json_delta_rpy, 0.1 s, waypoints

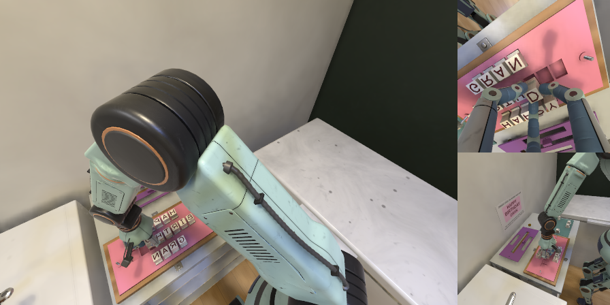R 369 263 884, 1 0 -100, 86 51 1, 24, tips 0 -20 147, 16 10 145, -19 10 146. Base. Camera 37 165 1544, 56 -39 -73, -57 -82 0

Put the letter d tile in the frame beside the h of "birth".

{"arm": {"position": {"x": -1.1, "y": -1.6, "z": -14.0}, "rotation": {"roll": -1.0, "pitch": 1.3, "yaw": -1.0}, "grip": 0.06, "thumb": {"thumb_x": 0.0, "thumb_y": 7.1, "thumb_z": -3.0}, "index": {"index_x": -1.5, "index_y": -1.3, "index_z": -0.9}, "middle": {"middle_x": 6.4, "middle_y": -6.8, "middle_z": -3.2}}, "base": {"forward": -0.1, "left": 0.3, "turn_left": 0.0}}
